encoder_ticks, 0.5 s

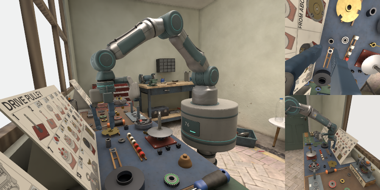R joints -7 45 77 0 59 -77, 677 84 100, -2 0 -100, -99 10 2, 31. Torso joints 181. Base. Camera 789 606 300, -44 -88 -16, -89 46 -5
1966,2557,2928,2053,2716,1172,31,181,0,0,2048

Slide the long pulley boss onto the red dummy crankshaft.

1965,2572,2946,2052,2677,1173,31,181,0,0,2048
